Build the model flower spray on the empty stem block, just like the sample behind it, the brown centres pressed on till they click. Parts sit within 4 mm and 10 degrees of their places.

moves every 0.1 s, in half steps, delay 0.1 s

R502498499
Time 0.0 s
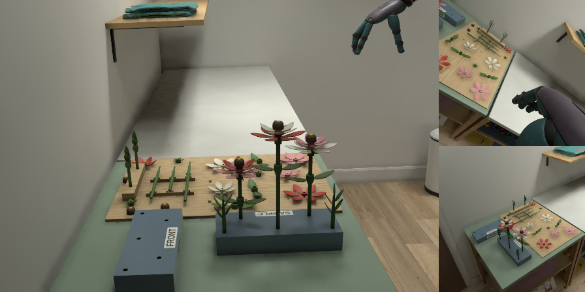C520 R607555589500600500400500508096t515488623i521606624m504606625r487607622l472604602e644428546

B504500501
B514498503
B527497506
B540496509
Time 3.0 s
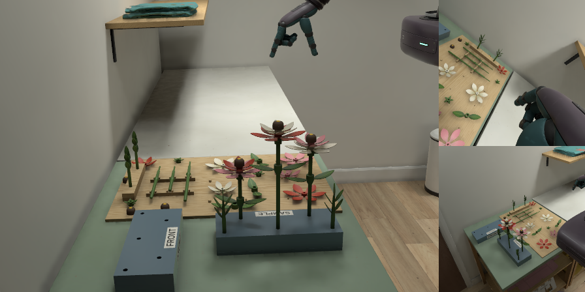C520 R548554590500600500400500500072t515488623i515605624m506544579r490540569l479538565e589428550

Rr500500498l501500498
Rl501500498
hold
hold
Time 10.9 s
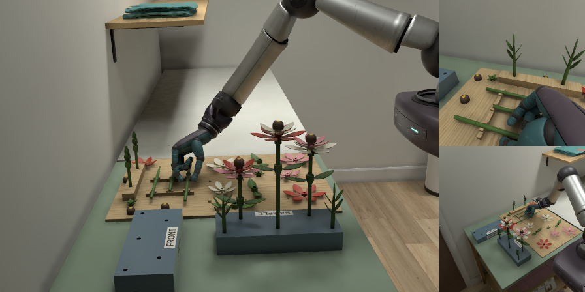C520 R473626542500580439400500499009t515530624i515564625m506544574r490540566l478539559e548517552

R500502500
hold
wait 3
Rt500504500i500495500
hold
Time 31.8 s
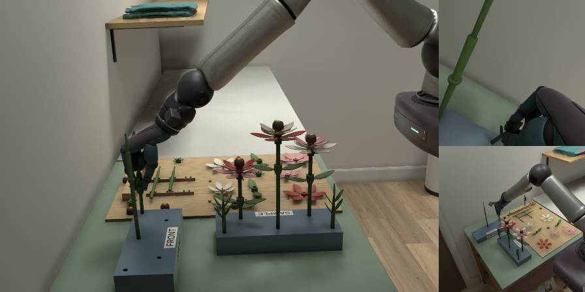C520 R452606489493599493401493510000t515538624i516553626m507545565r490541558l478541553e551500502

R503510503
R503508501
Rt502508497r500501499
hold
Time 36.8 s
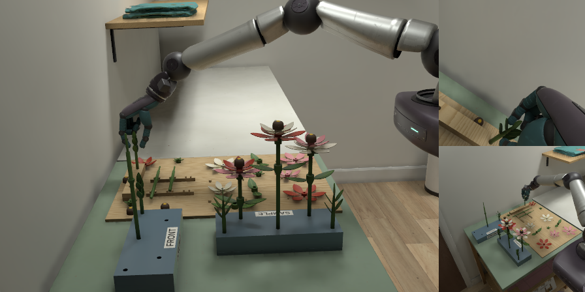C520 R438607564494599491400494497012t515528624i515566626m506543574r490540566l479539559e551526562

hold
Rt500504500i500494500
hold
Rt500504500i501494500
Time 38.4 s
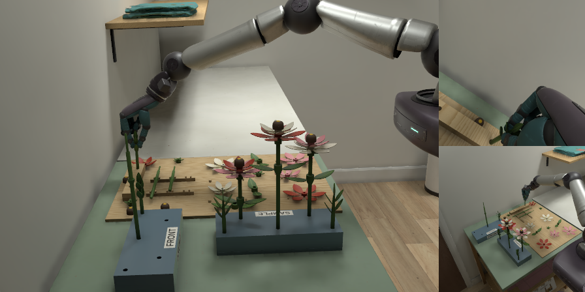C520 R438606563494599491400494497000t515536624i516552626m506544570r490540562l479539556e551525562

R502444499m500500497r500500497
R501436480m500500497l500501499
R500434444
R497432403500502500500m500501498r499501499l500501499
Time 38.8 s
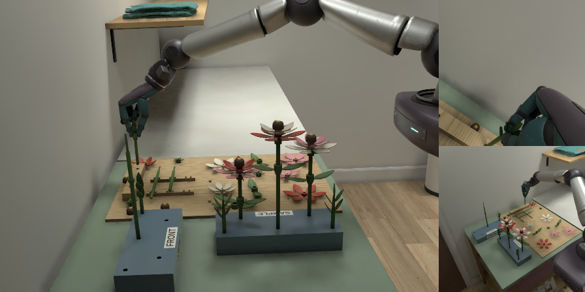C520 R438596561494599491400494497000t515536624i517552626m506544566r491540559l479540554e552519560

R495434374
R493434359500504500500
R493436353500504500500t501507498m500500499r500501499l500501499
R495436352500504500500
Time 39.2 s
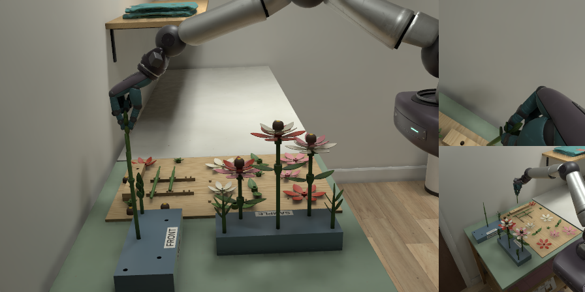C520 R436585538494599491400494499000t515536624i517552626m506545565r490541559l479540553e551507546

R495438352500504500500e496460410
R496438354500504500500r500501499
R494438355500504500500
R493436353
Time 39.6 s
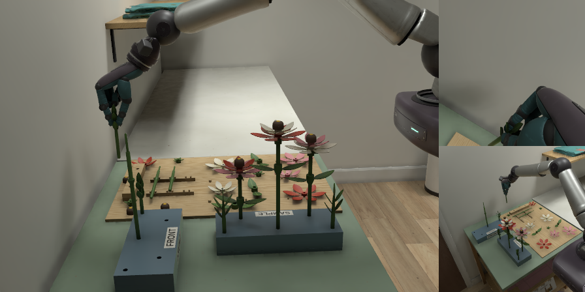C520 R435575512494599491400494501000t515536624i517552626m506544565r490542557l479541552e551500530

R495438352500504500500
R497442351
R501450350500504500500
R506468348500504500500
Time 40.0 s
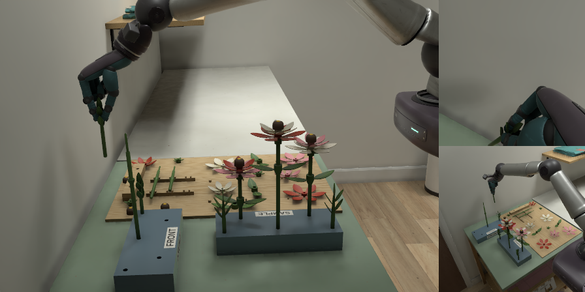C520 R434565486494599491400494503000t515536624i517552626m506544565r490542557l479541552e550499514

R514490347
R527518351500504500500
R538548364
R546576380499504503500
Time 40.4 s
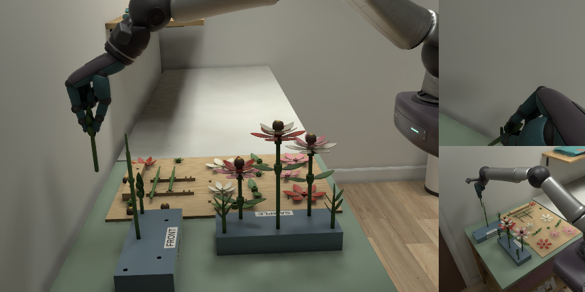C520 R438566460494599492400494505000t515536624i517552626m506544565r490542557l479541552e551503498

R553598396
R555610408498504501500
R554608417
R545596434500502500500
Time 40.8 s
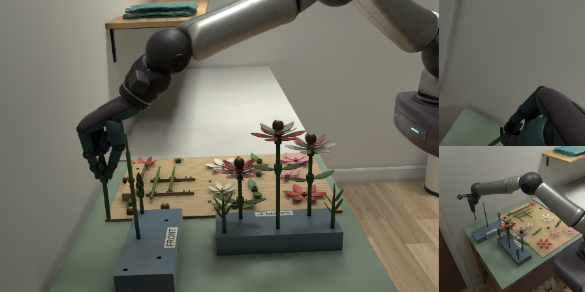C520 R446584442493599491400494507000t515536624i517552626m506544565r490542557l479541552e553506485

R531580458
R518554480
hold
hold
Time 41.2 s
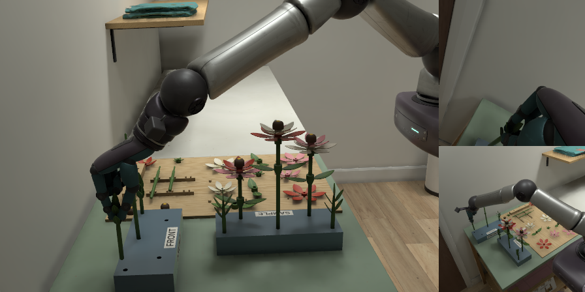C520 R450596437493599491400494508000t515536624i517552626m506544565r490542557l479541552e554510479

hold
hold
hold
hold
R501498504
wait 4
R504500500497500499500
R506504498
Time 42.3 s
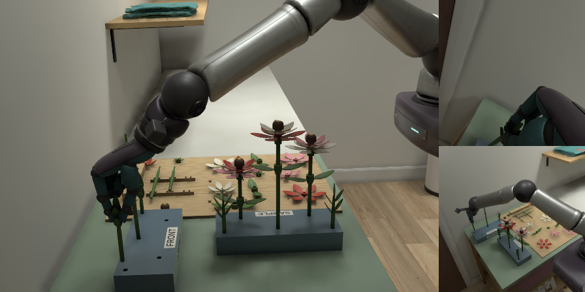C520 R450596437493599491400494508000t515536624i517552626m506544565r490542557l479541552e554510479

R507506495495500498500
R507510495495500498500e492508507
R506510498e490508508
R504512500
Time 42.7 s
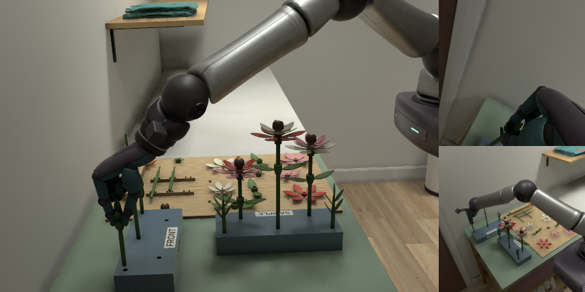C520 R451598436495599488400496508000t515536624i517552626m506544565r490542557l479541552e553511480

R503512501
R503512501
R501512502
R501510504
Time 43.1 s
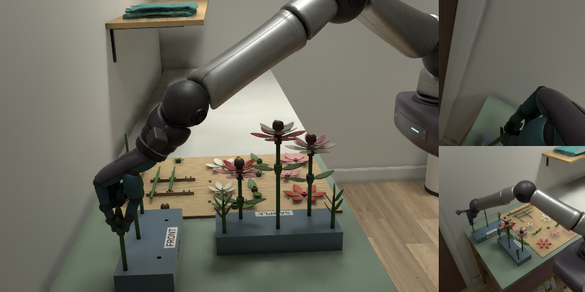C520 R451600435495599488400496508000t515536624i517552626m506544565r490542557l479541552e553512480

R501512504
R503512503
R503512501
R503512501
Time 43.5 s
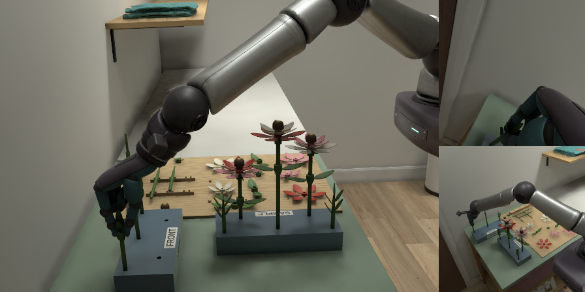C520 R451603436495599488400496508000t515536624i517552626m506544565r490542557l479541552e552513480

R503512501
R503512501
R503512501
R503512501
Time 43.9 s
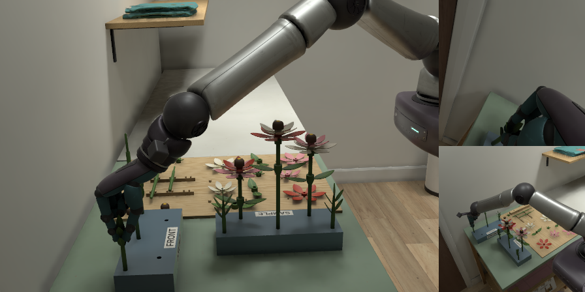C520 R451605435495599488400496508000t515536624i517552626m506544565r490542557l479541552e552515479

R503512501
R503512501
hold
hold
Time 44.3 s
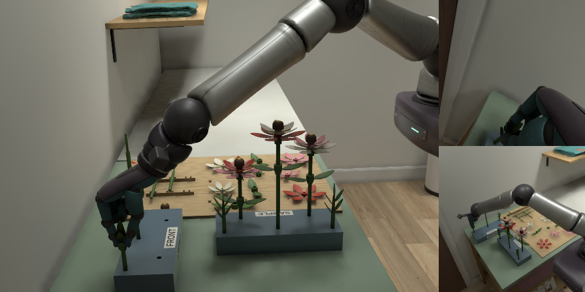C520 R451607435495599488400496508000t515536624i517552625m506544565r490542557l479541552e552516479

hold
hold
hold
Ri501496498
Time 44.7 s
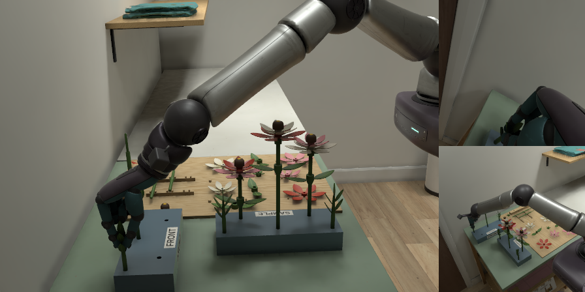C520 R451607435495599488400496508000t515536624i517552625m506544565r490542557l479541552e552516479

Rt500503499i500498499
Rt500499500i500501500
R503494501t500497500i500502500
R503482501t500495500i499504500
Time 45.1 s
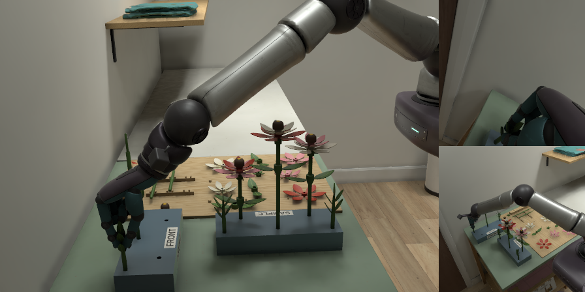C520 R451607435495599488400496508000t515535624i517553625m506544565r490542557l479541552e552516479

R503464501t500490500i498513500m500499503r500500502l500499502
R501434504t500492500i498511500m500498504r500500504l500499504
R503404507t500497500i499508500m500498505r500499503l500499503
R502372521t501502500i500502500m500498504r500497504
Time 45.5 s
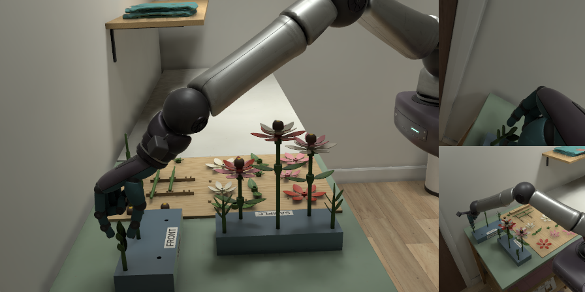C520 R451598435495599488400496508012t515527624i515564625m506543568r490541561l478540555e553511480

R503354535m500500502r500498504l500500502
R503344548m500500502
R503344552m500500502
R503350565497500499500m500500502r500501501l500500502
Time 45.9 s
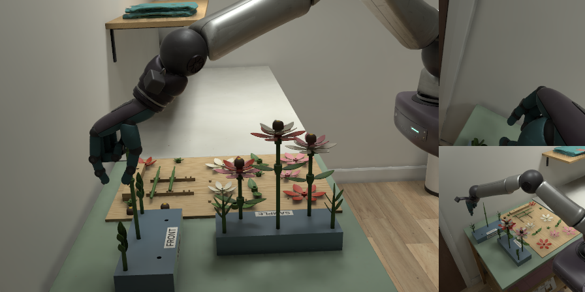C520 R451573442494599488400495508009t515529624i515564625m506542571r490539564l478540557e558497488

R502358578494498500500m500501502r500501501
R503376604487498499500r500501501
R505396625482496498500r500500501
R504424646478496498500m500501501l501499501e522454624
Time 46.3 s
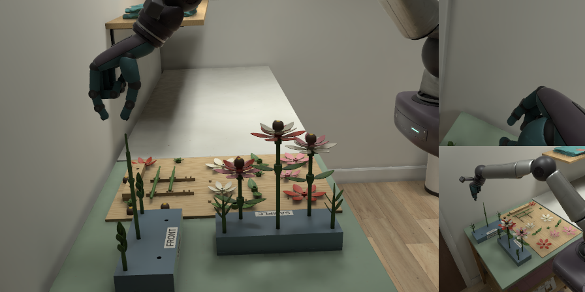C520 R451551458495598482400496507009t515530624i515564625m506543573r490540566l478540559e562486502

R505448659474496499500m500501501e520466636
R505470665470496499500
R504486668468494499500
R504498668468494499500
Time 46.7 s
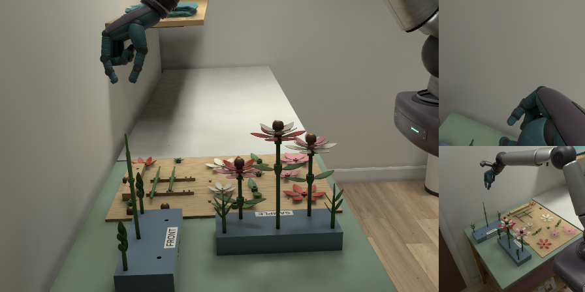C520 R452544484497594466400498505010t515530624i515564625m506543574r490540566l479539560e566481526

R505510669468494499500
R506528667468496499500
R505550659470496499500
R504578644474496499500
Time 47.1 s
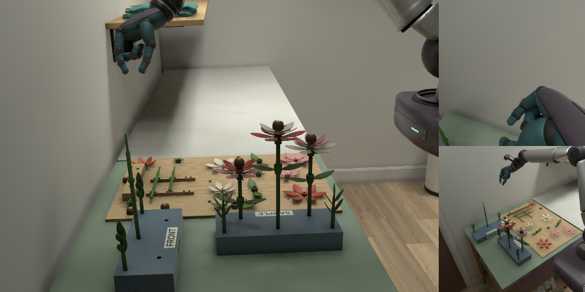C520 R452548512498586449400499502010t515530624i515564625m506543574r490540566l479539560e567487550

R503602625480496499500
R502624600485498499500
R504638578
R504650556496500500500
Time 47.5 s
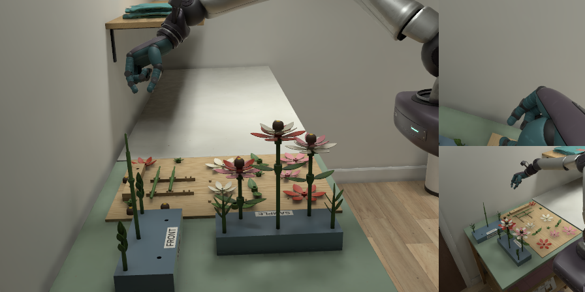C520 R452567531500580440400500500010t515530624i515564625m506543574r490540566l479539560e565502566

R504654544
R503658537
R503656535
R502652533
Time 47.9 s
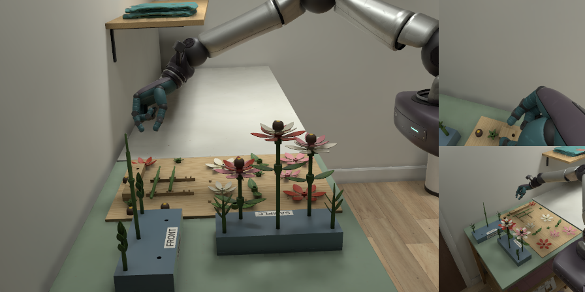C520 R452595539500580440400500500010t515530624i515564625m506543574r490540566l479539560e561519573

R502640529
R503614520
R502584512
R502546506
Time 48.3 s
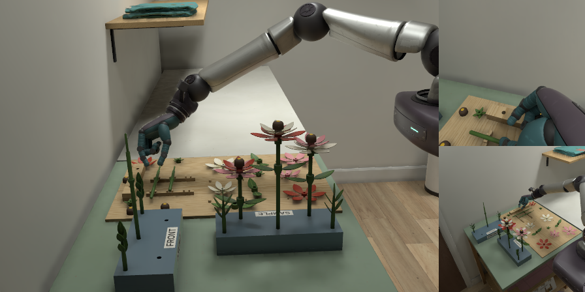C520 R452616543500580440400500500010t515530624i515564625m506543574r490540566l479539560e558535575

hold
hold
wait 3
R503498497
R502498495
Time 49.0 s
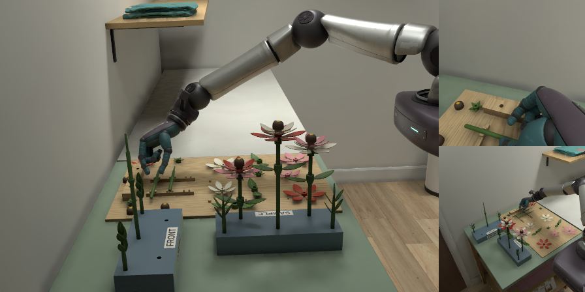C520 R452619543500580440400500500010t515530624i515564625m506543574r490540566l479539560e558537575

hold
R501498497
hold
hold
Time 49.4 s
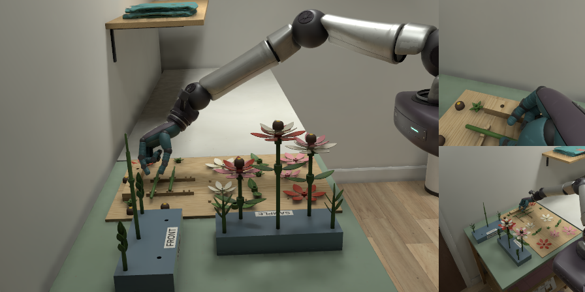C520 R452619543500580440400500500010t515530624i515564625m506543574r490540566l479539560e558537575

R502516499
R501534497
R501544497
R501540497
R502526499
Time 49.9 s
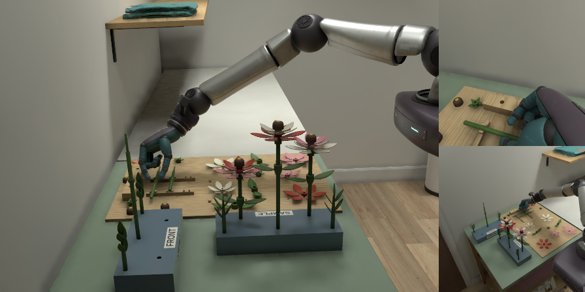C520 R452624542500580440400500500010t515530624i515564625m506543574r490540566l479539560e557542575

hold
hold
hold
Rt499504500i500495500
hold
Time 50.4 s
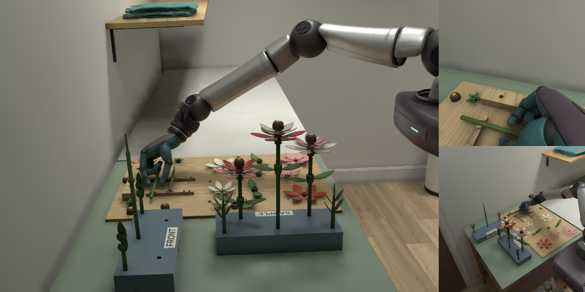C520 R452627543500580440400500500009t515530624i515564625m506543574r490540566l479539560e557543575

Rt500504500i501495500
Rt500504500i501495500
Rt500504500i500495500
Rt500504500i500495500
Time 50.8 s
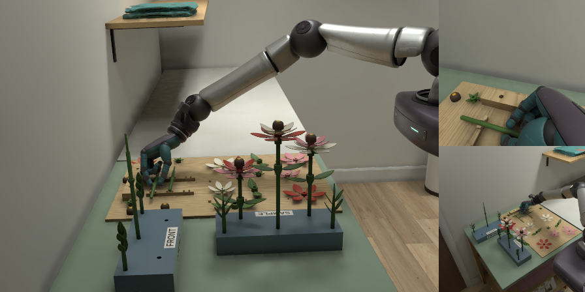C520 R452627543500580440400500500001t515535624i516558626m506543574r490540566l479539560e557543575

Rt500504500i500494500
Rt501503499i501496498
Rt501507498i502492497m500500498r500501498l500500498
Rt501511496i502489495m500500497r500500497
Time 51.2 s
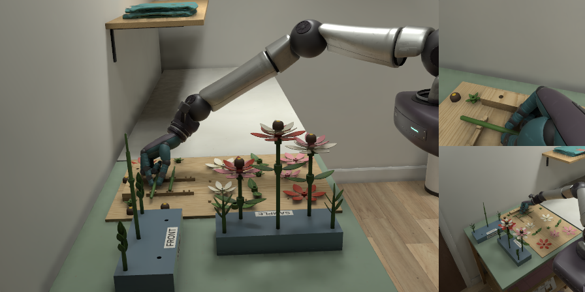C520 R452627543500580440400500500000t515536625i516555626m506544574r490540566l479539560e557543575

R502496499m500500497l501500497
R502482499t501512496i502488496m500500497r500500497l501501497
R502462499m500500497r500500497
R502432493m500500497r500500497l500500498
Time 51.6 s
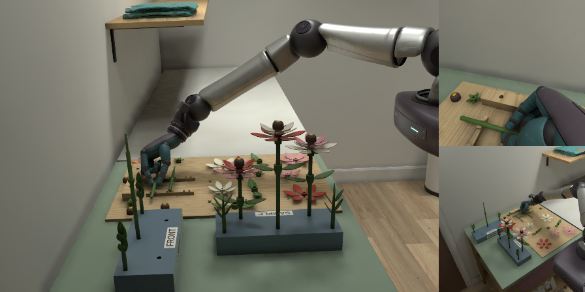C520 R452625542500580440400500500000t515537624i517555626m506544570r490540562l479539556e557541575

R504406488m500500497r500500497l500500498
R504378477e517414500
R506360470m500500497r500501497l500501498e521400492
R507350463
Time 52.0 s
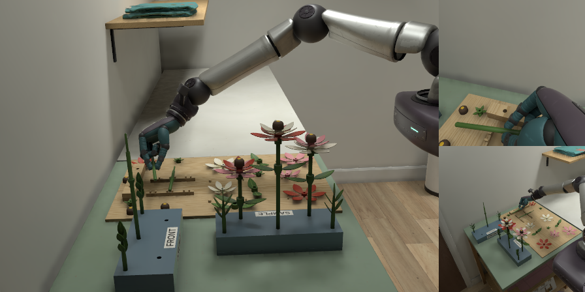C520 R452609540500580440400500501000t515537624i517555626m506544567r491540559l479540554e560527575

R508350460m500500497l500501498
R509352451504498500500m500501498r499501498
R510356443511498502500
R511364421525496503500
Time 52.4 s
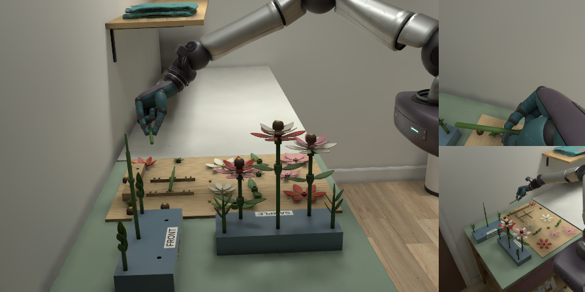C520 R453583533500581441400500500000t515537624i517555626m506544564r490541557l479541552e564508569

R515376404539496507500
R517400387552494508500t503511496m500500499r500502499l500501499
R519424381559492510500
R518448380563492508500
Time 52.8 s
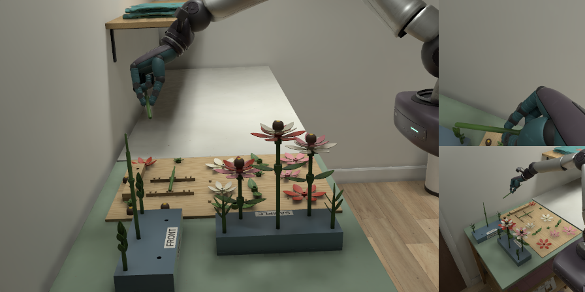C520 R456564517498592462400497497000t515537624i517555626m506545563r490543556l478542551e567486547

R518464384564492510500
R517476387566494509500
R518486390566492509500
R518494390566492509500
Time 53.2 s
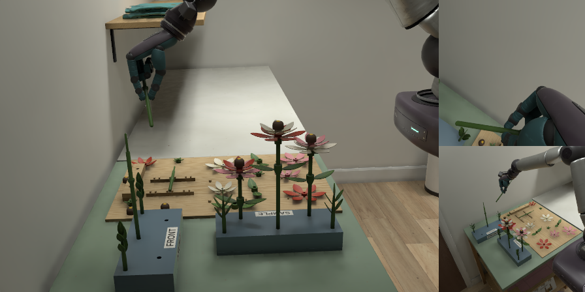C520 R458559499494600499401494491000t515537624i517555626m506545563r490543555l478542550e571477518

R518500390564492510500
R517506388564492512500
R517514387564492512500
R518522384566492511500e504556366
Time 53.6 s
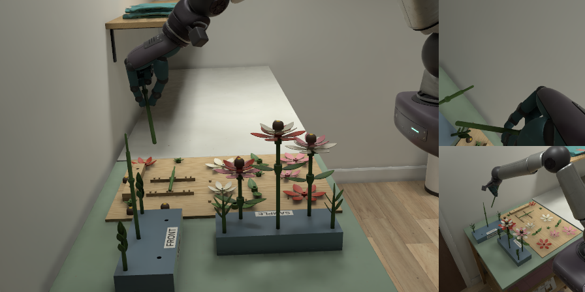C520 R461559481487593536402493483000t515537624i517555626m506545563r490543555l478542550e573480492

R519532381566494509500
R520552379562494511500
R520572379557494508500
R519600392541494508500
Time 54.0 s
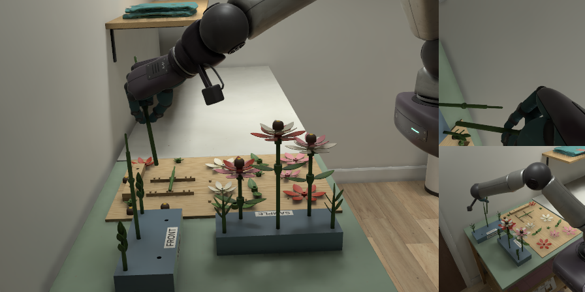C520 R463564462480572567403494477000t515537624i517555626m506545563r490543555l478542550e573494470

R516618413526496505500
R514626435
R512622448t504511497
R508600465
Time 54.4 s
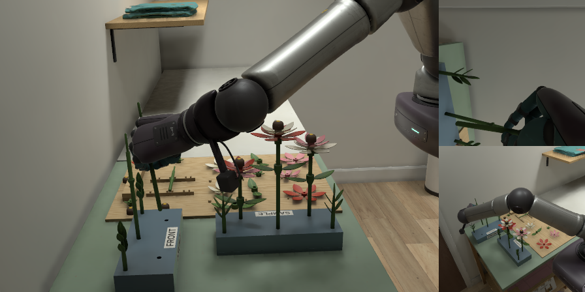C520 R466584447477560576404496474000t515537624i517555626m506545563r490543555l478542550e571512458

R506574481
R502540495
R503518501
hold
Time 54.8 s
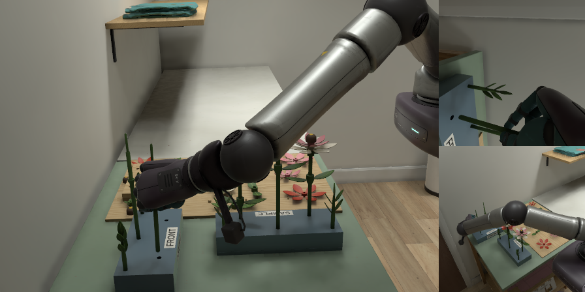C520 R466596443477560576404495474000t517537624i517555626m506545563r490543555l478542550e569520455

R503498501t501511496
hold
hold
hold
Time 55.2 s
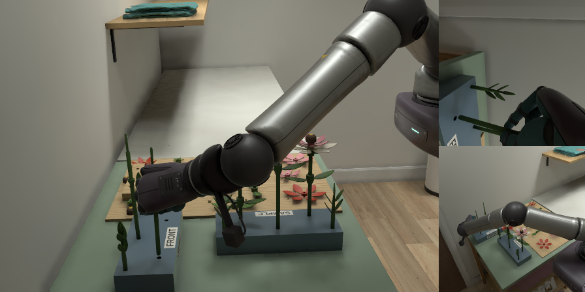C520 R466597443476560576404495474000t517537624i517555626m506545563r490543555l478542550e569520455

R501496504
R502496506
hold
hold
hold
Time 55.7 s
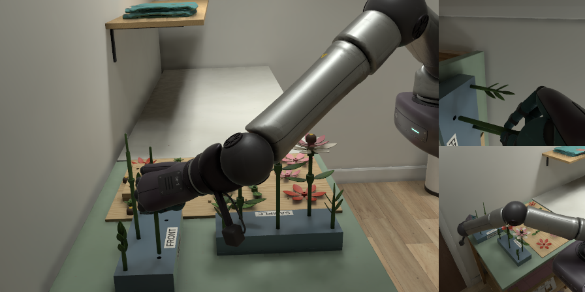C520 R466597443476560576404495474000t517537624i517555626m506545563r490543555l478542550e569520455

hold
R501502504502500499500
R500506506504500499500
R498510507
R498510505
R500510504
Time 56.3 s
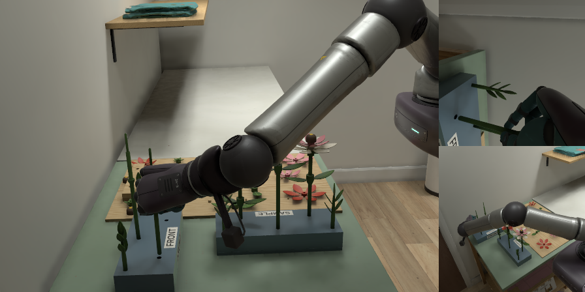C520 R466598444477559577404497474000t517537624i517555626m506545563r490543555l478542550e569521455

R501510504
R503512503
R503512501
R503512501
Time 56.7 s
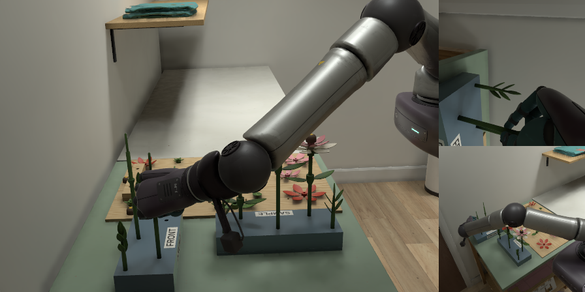C520 R466600444477559577404497474000t517537624i517555626m506545563r490543555l478542550e568523455

R503510501
R503512503
R503512501
R503512501
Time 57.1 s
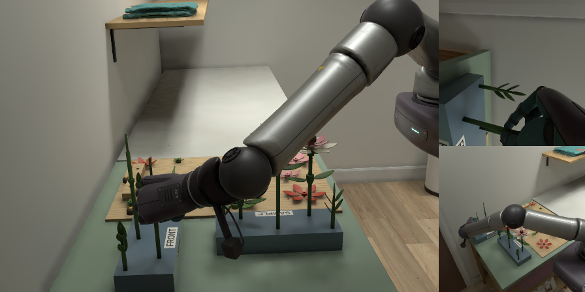C520 R466602444477559577404497474000t517537624i517555626m506545563r490543555l478542550e568524454

R501510502
R501510502t500511496
R501510502
R503512501
